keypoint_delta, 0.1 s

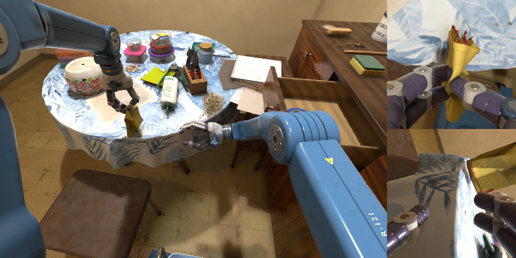R -34 551 456, -98 21 5, -19 -94 28, 45, tips 0 -32 145, 12 31 146, -12 31 146. L -238 433 490, 0 100 1, 100 0 7, 0, tips 0 7 143, 12 -8 145, -12 -8 145. Head 9 47. Camera 1320, 0 74 67, 100 0 0

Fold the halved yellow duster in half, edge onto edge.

R500500500501504499499496501t500500500i500500500m500500500 L500500500500500500500500500t500492496i500507497m500507497 E499500
